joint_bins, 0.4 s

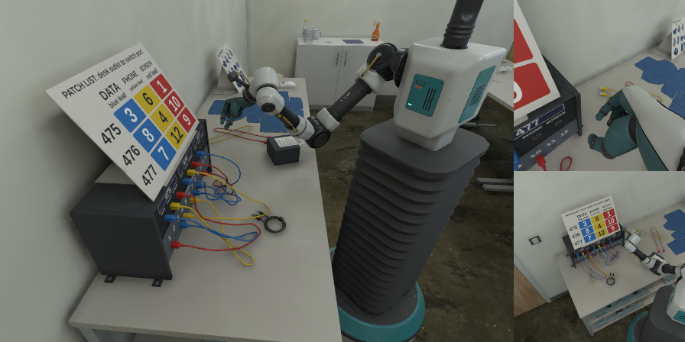R joints 33 19 103 -24 -109 90, 506 -445 226, 49 -8 -87, -17 -99 -1, 13, tips 14 27 124, 15 67 126, 7 43 74, -10 40 66, -21 39 59. Torso joints 376. Base. Camera 941 387 683, -46 -67 -58, -82 57 0

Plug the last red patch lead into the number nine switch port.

128 128 128 128 128 128 36 128 128 128 128 128 128 128 128 128 128 128 128 128 128 128 128 91 81 133
